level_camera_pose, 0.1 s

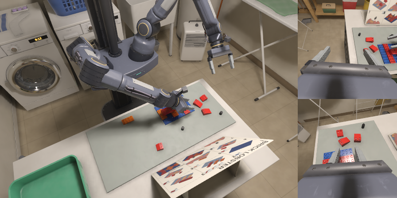R 198 820 559, 72 63 29, 37 0 -93, 47. L 394 745 739, 25 64 -72, -94 0 -33, 110. Base. Camera 1748, -2 81 59, 100 2 0
R549705390572563529537500407047 L599686435525564428406500467110 B500500500

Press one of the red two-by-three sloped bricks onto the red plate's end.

R561707387575562523530500404047
